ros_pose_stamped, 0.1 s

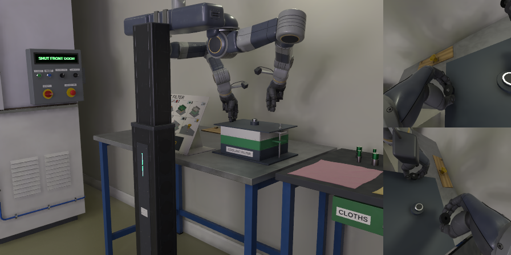R 373 -243 1078, 0 0 -100, 65 76 0, 23, tips 15 25 125, 24 64 126, 6 64 125, -10 43 56, -22 42 51. L 316 -53 1016, -1 0 -100, -92 -39 1, 23, tips 17 -27 124, 24 -65 125, 6 -64 125, -10 -42 57, -22 -42 51. Base. Camera -962 -1181 1270, 66 73 -17, 74 -67 -1
right_pose: {position: {x: 0.3732, y: -0.2429, z: 1.0779}, orientation: {x: -0.349, y: -0.937, z: 0.001, w: 0.002}}
right_gripper: {position: 0.0233}
right_thumb: {thumb_x: 0.0147, thumb_y: 0.0253, thumb_z: 0.1246}
right_index: {index_x: 0.0236, index_y: 0.0636, index_z: 0.1256}
right_middle: {middle_x: 0.0061, middle_y: 0.0636, middle_z: 0.1254}
right_ring: {ring_x: -0.0102, ring_y: 0.0429, ring_z: 0.0559}
right_little: {little_x: -0.0219, little_y: 0.0415, little_z: 0.0512}
left_pose: {position: {x: 0.3160, y: -0.0526, z: 1.0157}, orientation: {x: 0.834, y: -0.551, z: -0.004, w: 0.000}}
left_gripper: {position: 0.0226}
left_thumb: {thumb_x: 0.0173, thumb_y: -0.0270, thumb_z: 0.1243}
left_index: {index_x: 0.0236, index_y: -0.0650, index_z: 0.1251}
left_middle: {middle_x: 0.0060, middle_y: -0.0642, middle_z: 0.1248}
left_ring: {ring_x: -0.0103, ring_y: -0.0417, ring_z: 0.0568}
left_little: {little_x: -0.0218, little_y: -0.0416, little_z: 0.0513}
base: {forward: 0.0000, left: 0.0000, turn_left: 0.000}

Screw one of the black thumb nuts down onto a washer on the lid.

right_gripper: {position: 0.0083}
right_thumb: {thumb_x: 0.0174, thumb_y: 0.0411, thumb_z: 0.1207}
right_index: {index_x: 0.0221, index_y: 0.0528, index_z: 0.1226}
right_middle: {middle_x: 0.0060, middle_y: 0.0606, middle_z: 0.1240}
right_ring: {ring_x: -0.0105, ring_y: 0.0423, ring_z: 0.0564}
right_little: {little_x: -0.0214, little_y: 0.0415, little_z: 0.0518}
left_pose: {position: {x: 0.3163, y: -0.0527, z: 1.0160}, orientation: {x: 0.807, y: -0.591, z: -0.004, w: 0.002}}
left_gripper: {position: 0.0079}
left_thumb: {thumb_x: 0.0174, thumb_y: -0.0549, thumb_z: 0.1143}
left_index: {index_x: 0.0218, index_y: -0.0522, index_z: 0.1211}
left_middle: {middle_x: 0.0057, middle_y: -0.0524, middle_z: 0.1200}
left_ring: {ring_x: -0.0106, ring_y: -0.0420, ring_z: 0.0567}
left_little: {little_x: -0.0215, little_y: -0.0417, little_z: 0.0512}
base: {forward: 0.0001, left: 0.0000, turn_left: 0.000}
